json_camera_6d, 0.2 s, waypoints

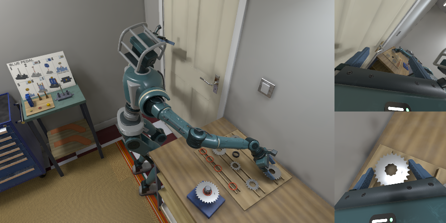R 574 319 1168, 65 71 25, -38 60 -70, 97. L 12 -507 1580, 79 45 -42, -53 17 -83, 110. Base. Camera 1063, -1 -75 -66
{"right": {"position": [0.574, 0.319, 1.168], "rotation": [0.653, -0.364, -0.664, -0.381, 0.600, -0.703], "gripper": 0.097}, "left": {"position": [0.012, -0.507, 1.580], "rotation": [0.298, -0.879, -0.372, -0.533, 0.171, -0.829], "gripper": 0.110}, "base": [0.000, 0.000, 0.000]}

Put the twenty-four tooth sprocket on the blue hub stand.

{"right": {"position": [0.539, 0.313, 1.145], "rotation": [0.633, -0.337, -0.697, -0.438, 0.587, -0.681], "gripper": 0.091}, "left": {"position": [0.011, -0.507, 1.580], "rotation": [0.297, -0.879, -0.373, -0.533, 0.171, -0.829], "gripper": 0.110}, "base": [0.000, 0.000, 0.000]}
